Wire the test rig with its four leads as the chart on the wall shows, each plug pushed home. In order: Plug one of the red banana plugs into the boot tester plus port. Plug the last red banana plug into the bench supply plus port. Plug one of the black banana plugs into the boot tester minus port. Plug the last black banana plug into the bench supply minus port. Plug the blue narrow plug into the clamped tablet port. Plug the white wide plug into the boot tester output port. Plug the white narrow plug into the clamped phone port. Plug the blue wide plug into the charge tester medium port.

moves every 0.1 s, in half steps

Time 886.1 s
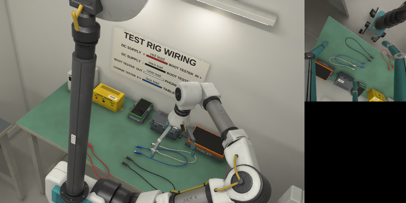C542 R558724435500600500407500537175t500404700i583548700m417548700e592656353

R497498499t500502500i498499500m502499500
Rt500505500i495497501m505497501
Rt500522506i480488506m520488506
Rt500523505i480488505m520488505
Rt500523504i480488504m520488504
Rt500521502i480489503m520489503
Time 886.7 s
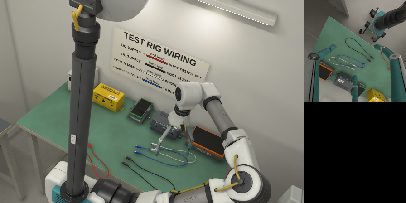C542 R558724435500600500407500537127t500430705i561535705m439535705e592656353

Rt500519501i480489502m520489502
Rt500515500i480489501m520489501
Rt500510498i480488499m520488499
Rt500509498i480488498m520488498
Rt500509498i480489497m520489497
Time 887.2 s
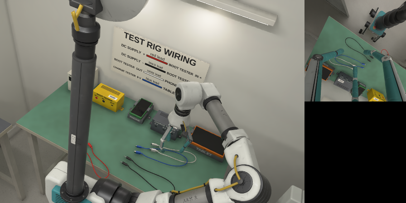C542 R558724435500600500407500537061t500455704i529516706m471516706e592656353

Rt500509498i480489496m520489496
Rt500508497i484491495m516491495
Rt500507497i490494496m510494496
Rt500505497
hold
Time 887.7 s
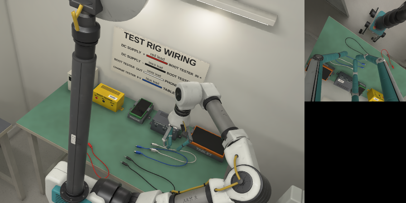C542 R558724435500600500407500537018t500468700i506504700m494504700e592656353

hold
hold
R494496496
hold
hold
R495496498
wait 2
R496496500
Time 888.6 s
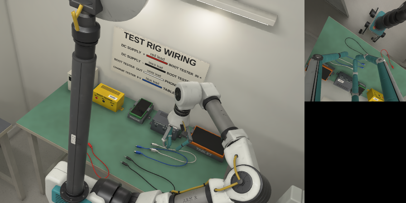C542 R557724435500600500407500537018t500469699i506504700m494504700e592656353

R497488497e486480489
R497474497e468452479
R496454495502500499500e452424472
R494438496e445408471
R496428495e444404473
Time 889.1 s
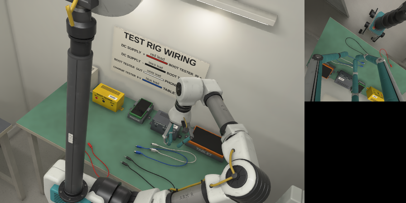C542 R557717434500600500407500537018t500469699i506504700m494504700e585646349

R497432499e453410480
R497436499e463418486
R498442501e469422490
R498440501e470424492
R498444501e472426493
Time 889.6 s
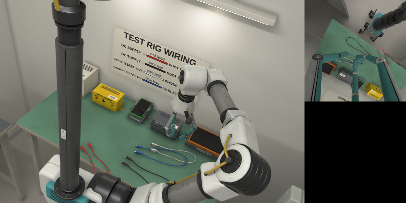C542 R557705434500600500407500537018t500469699i506504700m494504700e576628347

R497442499e477428493
R497440499e483432497
R498440501e490436498
R498442501e498440501
R498450501e505444502
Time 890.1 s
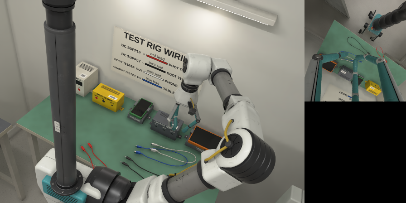C542 R557694434500600500407500537018t500469699i506504700m494504700e572615346

R498462501e508454503
Re508472503
R497490499
hold
R497496499500500500500
hold
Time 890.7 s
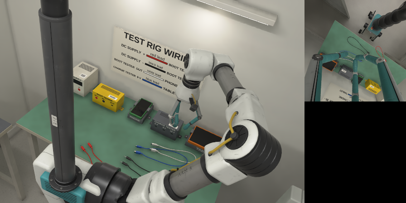C542 R557690435500600500407500537018t500469699i506504700m494504700e572608347

hold
hold
R495498498 B500501500
B502507500
B504518500
B506530500
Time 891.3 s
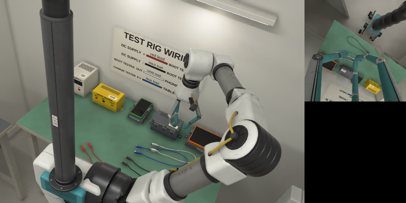C542 R556691436499600501407499537018t500469699i506504700m494504700e570608349

B508540500
B511549500
B512557500
B513562500
R497496499 B514565500
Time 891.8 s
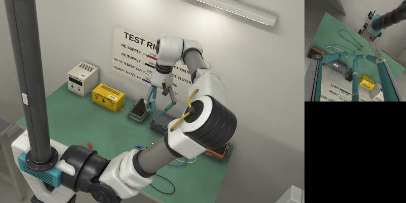C542 R532690451500600500407500537018t500469699i506504700m494504700e546607365

B515567499
B515567499
B514564500
B513560500
B512554500
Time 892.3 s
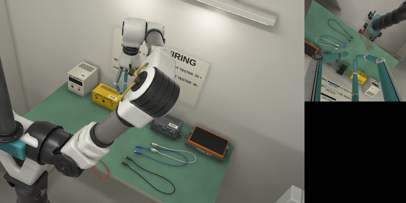C542 R503690471500600500407500537018t500469699i506504700m494504700e518608383

R504498494500500500500 B510546500
B508536500
B505526500
B503515500
R505500496
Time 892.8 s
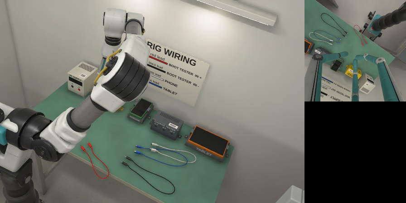C542 R488690481500600500407500537018t500469699i506504700m494504700e504609392

R506500495
hold
hold
hold
hold
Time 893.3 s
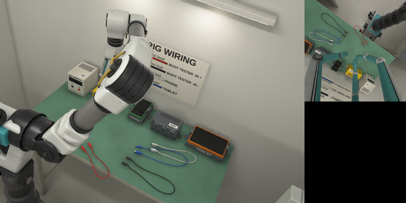C542 R490690480499600500407499537018t500469699i506504700m494504700e504609392

hold
R497498499
R506500495502498499500
R517502490502494499500
R530502484504488498500e518514472
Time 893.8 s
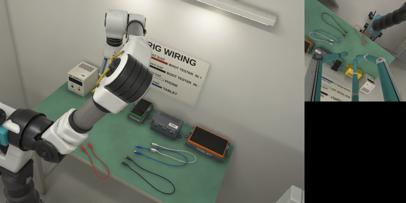C542 R490691480500600500407500536018t500469699i506504700m494504700e504609392

R543506478504484498500e521518464
R555508472506478499500e525522453
R565516465506474499500e530530446
R574520459507468497500e535538438
R581530451507462497500e539546431
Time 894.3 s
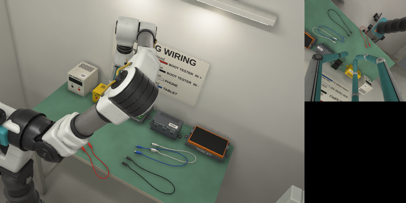C542 R501693475500600504402499522018t500469699i506504700m494504700e509613383

R584538448507456497500e543554427
R586550443507450497500e544564424
R583562442507444497500e548574423
R578574440507436497500e551584424
R568586442507430497500e552594427
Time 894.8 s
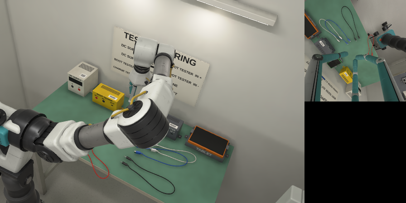C542 R518703465499600510401500488018t500469699i506504700m494504700e517625369

R559598446507424497500e554602431
R544612453509416496500e555614439
R531622462509408496500e555620448
R513630472511402495500e555626461
R495634485510394493500e554630475
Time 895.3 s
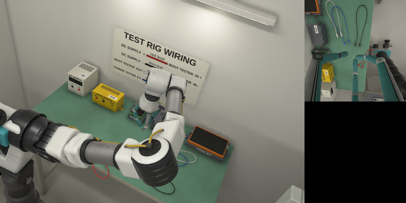C542 R528725456493599514422504437018t500469699i506504700m494504700e528646357

R477636498512388492500e554634488
R460636510515382491500e550634503
R444632522517378490500e547630516
R430626530519374489500e543624531
R418618538520372486500e540616543
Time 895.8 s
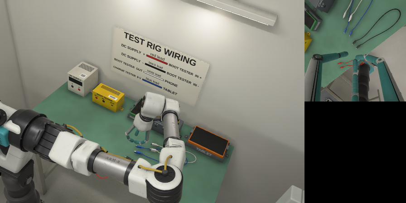C542 R521752458486598516489515402018t500469699i506504700m494504700e538672358

R408608545522370485500e536604554
R403598547524370485500e531590563
R400586546525370482500e527580567
R401576544527374481500e523568569
R403566538526378479500e518558571
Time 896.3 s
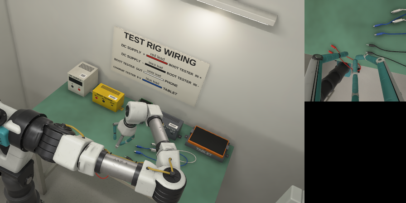C542 R503771467482597517569525432018t500469699i506504700m494504700e545692371

R409556536526382479500e515542570
R413550531524386480500e513530571
R420542526524392480500e507526567
R426536521521400479500e507518563
R433530518519408480500e505514559
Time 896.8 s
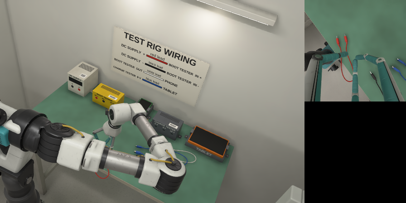C542 R487782473481596518598519503018t500469699i506504700m494504700e547699386

R441526514518416481500e505510553
R450522512517426483500e501504546
R458518509513436485500e502500539
R463514506512446488500e501498530
R470510503508456490500e500498524
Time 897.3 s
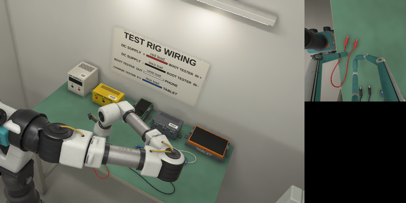C542 R477786476483597519586505551018t500469699i506504700m494504700e548701397

R477508502507466492500e500496515
R485504500504476494500e500500509
R489502501503486497500e502498499
hold
hold
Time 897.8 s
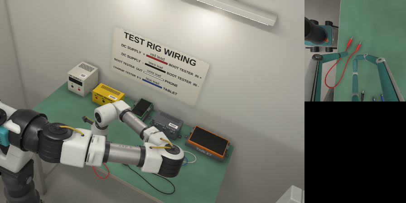C542 R475788476483597520576500565018t500469699i506504700m494504700e548701400

hold
R495504504
R492512510
R489522518
R486530526500498500500
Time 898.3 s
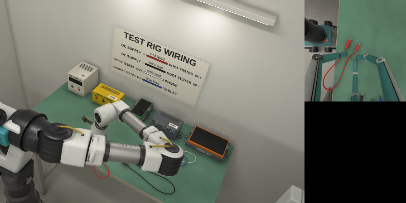C542 R474790478483597520576500565018t500469699i506504700m494504700e548702402

R483538534
R482544537500496500500
R484546532
R488544521
R492536510
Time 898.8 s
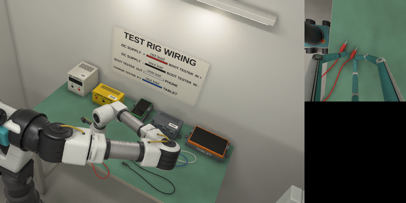C542 R471798484483597519575501566018t500469699i506504700m494504700e546706411

R495528504
hold
hold
Rm501500500
Rm501500500
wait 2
R496502500m501500500
R496504500
hold
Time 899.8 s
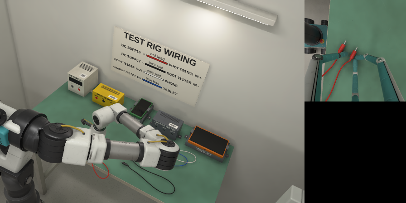C542 R471801484483597519575500566017t500469699i506503700m495503699e546708412

Rm501500501
Rm500500501
Rm499501502
Rm498501503
Rm497502503
Rt500502500i496498499m502499500
R496506500t500504501
R496508500
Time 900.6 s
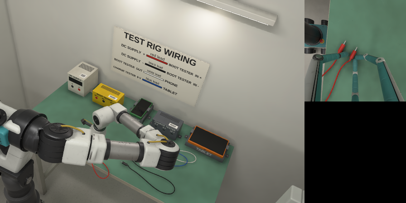C542 R472801484483597519575500566014t500471699i506503700m496502699e546708412

R495508498t500505500m502499500
Rt500506500
R496508500
Rt500506500
Rt500506499m499499500
Rt500507499
Ri498500499
Rm498500501
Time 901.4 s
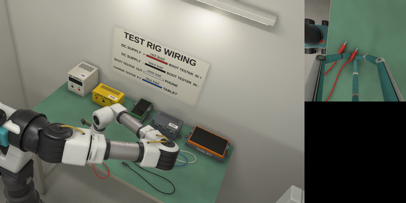C542 R471801484482597519575501566012t500477700i506503700m495504699e546708412

hold
Rt500505500i499500500
Rt500505500
Rt500506500
hold
Rt500506499
Rt500507499
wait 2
Rt500506500
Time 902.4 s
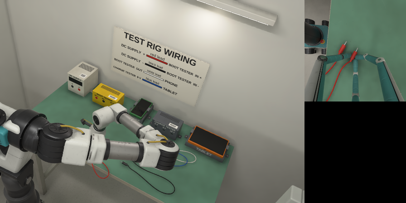C542 R471801484482597519575501566010t500479700i506503700m495504699e546708412

hold
hold
Rt500507499
hold
hold
Rt500507499
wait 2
Rt500504499i497498499m500498500
Rt500513496i485492494m511491495
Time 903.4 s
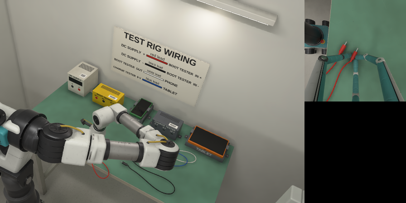C542 R471801484482597519575501566009t500480700i506503700m495505699e546708412

Rt500522492i474486487m522485489
Rt500528489i468482481m529482483
hold
Ri469483482m528484484
Rt500525491
hold
R499492503501502497500
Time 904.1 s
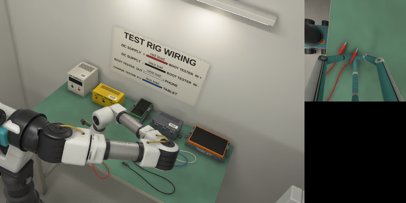C542 R471802484482597519575501566004t500483698i504502699m497502698e546708412

R499476507501506497500
R491454524501516497500
R480436542502528499500t500520493i475486486m522486488
R465430567502544499500t500517495i478488489m519488491
R457434588500558500500e477494599
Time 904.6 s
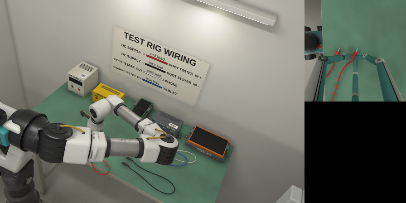C542 R469793492486597522585500553004t500483698i504502699m496503698e545707417

R450448602500566500500e465500620
R449464609502572499500
R447478608502574499500
R447486608503576501500
R448488610503576501500
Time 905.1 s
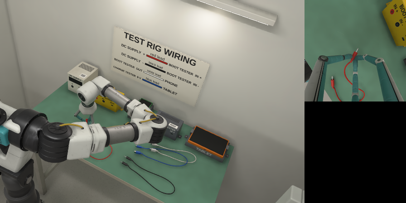C542 R460787513498596526600500508004t500483699i504502699m496503698e536709442

R449490609504576500500
R450492611504574498500
R454496614504574498500
R472508610502564499500
R492522601502550499500t500518494i477487488m520488489
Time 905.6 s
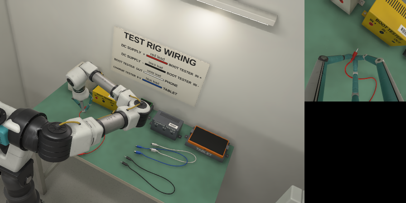C542 R453787535511596525592500461004t500483699i504502699m496503698e519712464

R511530581502534499500t500519494i476486487m522487489
R518530562502522499500t500517494i478487488m520488490
R517522541
R508512523502506499500
hold
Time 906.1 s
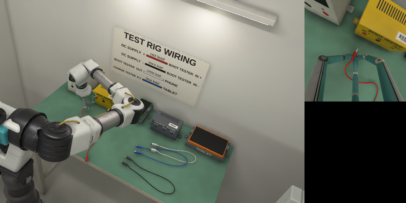C542 R456792545514596523586499449004t500484698i504502699m497503698e512715469

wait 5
R499498498
hold
hold
hold
R501498506
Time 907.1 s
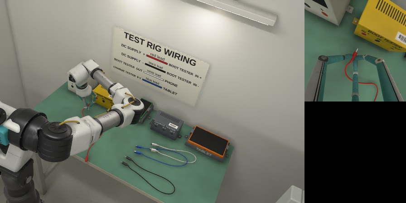C542 R456792546515596524586499449004t500484698i504502699m497503698e512715469

R506498513503498501500
R511498524504498500500
R516496530504496500500
R519496535504496498500
R518496538504496498500
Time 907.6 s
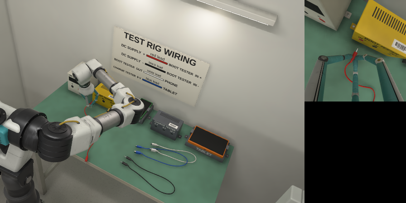C542 R459792551514596526587500451004t500484698i504502699m497503698e512714469

R513498534
R510498526
R508498518
R505498515
R503498512
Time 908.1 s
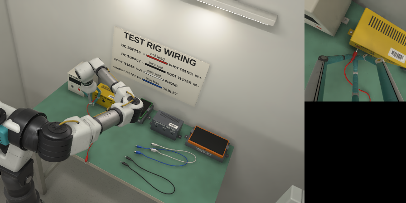C542 R462792556514595527588501452004t500484698i504502699m497503698e511714470

R502498510
R502496510
R502496510
R502498510
R504498509t500518494i477487487m521487489
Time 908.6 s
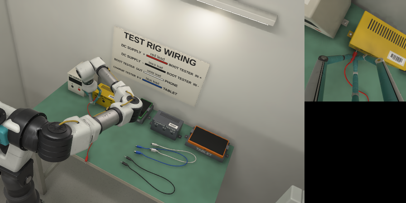C542 R462792557514595527588501452004t500484698i504502699m496503698e511714471

R504498509t500521493i474485485m524485487
Rt500523492i471483483m527484485
Rt500524491i470482482m528483484
hold
hold
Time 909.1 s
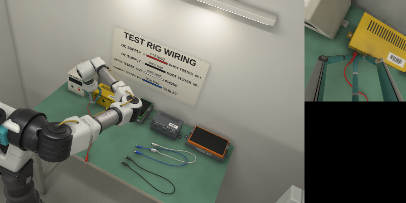C542 R462792558514595527588501452004t500484698i503502699m496503698e510714471

Rt500491500i507504500m491504501
Rt500492500
Rt500492499i508504500m491505501
Rt500493500i510504501m493504501
Rt500497501i512504502
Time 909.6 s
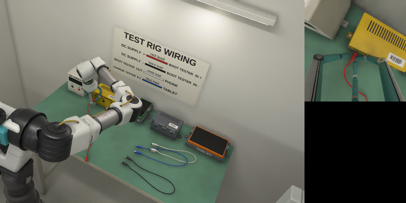C542 R462792558514595527588501452020t500473698i505504697m486508699e510714471

Rt500500501i514503503m498501500
Ri516503504
Rt500502500i518503504
Ri518502504
Ri518502504
Ri518501503
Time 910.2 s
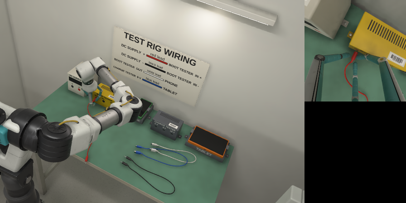C542 R462792558514595527587501452022t500475699i509505700m485509699e510714471

Ri517501502
Ri515500502
R504496505i514500501
hold
R501496502509500496500i513501501
R499498498517498490500i514502502
R495500494532498483500i515503503
R492502488542498476500i516504503
